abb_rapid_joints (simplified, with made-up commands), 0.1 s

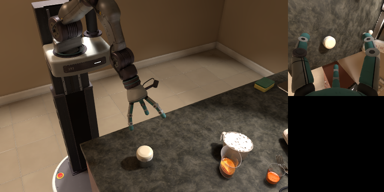R joints -18 45 114 -11 42, 501 143 1085, 50 16 -85, 81 -44 40, 119, tips 0 -69 123, 59 34 123, -59 34 123. Torso joints 841. Camera 1091 -188 1696, -70 38 -60, 47 88 1
MoveAbsJ [-17.8,45.0,114.5,-11.5,41.6], v10, fine, tool0;
g_MoveTo 119.3;
Set_thumb [0.0,-68.6,123.2];
Set_index [59.2,34.2,123.3];
Set_middle [-59.2,34.2,123.3];
Set_torso [840.8];

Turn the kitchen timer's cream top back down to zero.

MoveAbsJ [-13.0,54.2,100.3,-4.4,33.3], v600, fine, tool0;
